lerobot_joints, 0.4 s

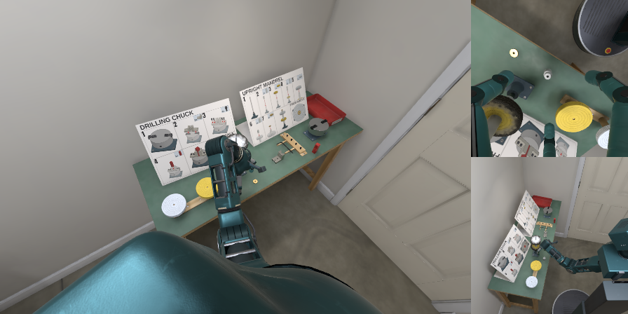R joints -58 26 94 -37 -99 -125, 378 350 149, 1 1 -100, -98 18 -1, 114, tips 0 -66 153, 57 33 152, -56 33 152. Torso joints 717. Base. Head 46 52. Camera 82 54 825, 42 44 -79, 72 -69 0
{"j1.pos": -57.8, "j2.pos": 26.0, "j3.pos": 93.6, "j4.pos": -37.3, "j5.pos": -99.3, "j6.pos": -124.5, "grip.pos": 77, "thumb_x.pos": 0.0, "thumb_y.pos": -65.7, "thumb_z.pos": 152.6, "index_x.pos": 56.8, "index_y.pos": 32.8, "index_z.pos": 152.3, "middle_x.pos": -56.4, "middle_y.pos": 32.6, "middle_z.pos": 152.4, "t1.pos": 717.4, "forward.pos": 0.0, "left.pos": 0.0, "turn_left.pos": 0.0, "pan.pos": 46.2, "tilt.pos": 52.3}

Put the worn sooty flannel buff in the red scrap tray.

{"j1.pos": -57.2, "j2.pos": 32.0, "j3.pos": 95.1, "j4.pos": -38.1, "j5.pos": -105.5, "j6.pos": -129.9, "grip.pos": 78, "thumb_x.pos": 0.0, "thumb_y.pos": -66.1, "thumb_z.pos": 152.5, "index_x.pos": 57.5, "index_y.pos": 32.7, "index_z.pos": 152.0, "middle_x.pos": -56.2, "middle_y.pos": 32.6, "middle_z.pos": 152.4, "t1.pos": 717.4, "forward.pos": 0.0, "left.pos": 0.0, "turn_left.pos": 0.0, "pan.pos": 46.2, "tilt.pos": 52.3}
